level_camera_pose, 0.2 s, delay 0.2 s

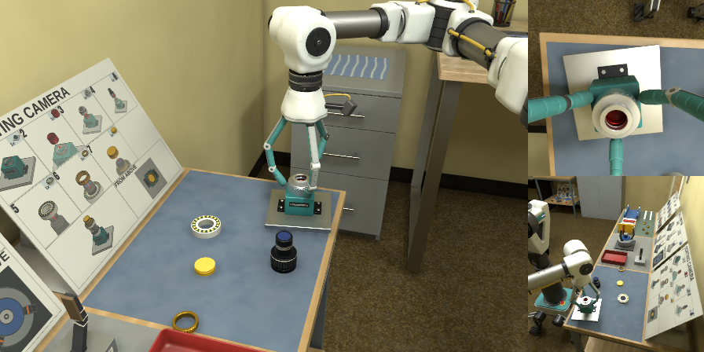R 71 509 800, 0 100 0, -69 0 -72, 57, tips 0 -35 199, 30 17 199, -30 18 199. Base. Camera 582, 0 52 85, 100 0 0
R518627450500600500431500428057t500500500i500500500m500500500 B500500500

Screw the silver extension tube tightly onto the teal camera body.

R518627450500600499519499402057t500501500
